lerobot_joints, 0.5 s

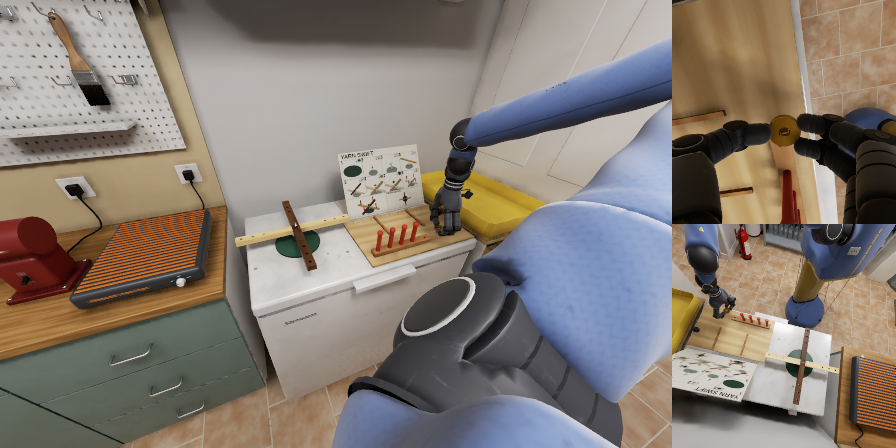R joints 33 127 -62 113 -57 19 -48, 272 -858 71, 0 -1 -100, -74 67 -1, 26, tips 0 -25 158, 15 23 160, -15 23 160. Torso joints 605. Base. Head -49 35. Camera 109 -76 588, 54 -61 -58, -75 -66 0
{"j1.pos": 33.0, "j2.pos": 127.2, "j3.pos": -62.4, "j4.pos": 112.7, "j5.pos": -57.1, "j6.pos": 18.7, "j7.pos": -48.0, "grip.pos": 17, "thumb_x.pos": 0.0, "thumb_y.pos": -25.5, "thumb_z.pos": 157.9, "index_x.pos": 15.2, "index_y.pos": 22.8, "index_z.pos": 160.3, "middle_x.pos": -15.2, "middle_y.pos": 22.7, "middle_z.pos": 160.1, "t1.pos": 605.5, "forward.pos": 0.0, "left.pos": 0.0, "turn_left.pos": 0.0, "pan.pos": -48.6, "tilt.pos": 35.1}

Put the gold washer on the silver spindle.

{"j1.pos": 31.3, "j2.pos": 130.0, "j3.pos": -49.9, "j4.pos": 122.8, "j5.pos": -59.2, "j6.pos": 10.7, "j7.pos": -45.0, "grip.pos": 7, "thumb_x.pos": 0.0, "thumb_y.pos": -13.8, "thumb_z.pos": 152.5, "index_x.pos": 15.2, "index_y.pos": 10.9, "index_z.pos": 154.3, "middle_x.pos": -15.2, "middle_y.pos": 11.9, "middle_z.pos": 155.3, "t1.pos": 605.6, "forward.pos": -0.1, "left.pos": -0.1, "turn_left.pos": 0.0, "pan.pos": -48.5, "tilt.pos": 35.1}
